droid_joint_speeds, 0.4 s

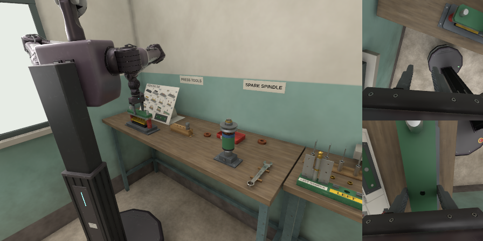R joints 94 4 -117 78 -64 8 104, 492 9 129, 1 0 -100, -87 49 0, 58. L joints 132 55 -127 114 -79 20 -52, 440 272 316, 0 0 -100, -27 -96 0, 38. Torso joints 872. Base. Camera -684 -657 561, 89 26 -37, 25 -97 -8

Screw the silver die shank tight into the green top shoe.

[0.07, 0.04, 0.05, 0.07, -0.06, 0.03, 0.02, 0.40, 0.00, 0.00, 0.00, 0.00, 0.00, 0.00, 0.00, 0.65, -0.001, 0.000, 0.000, 0.000]
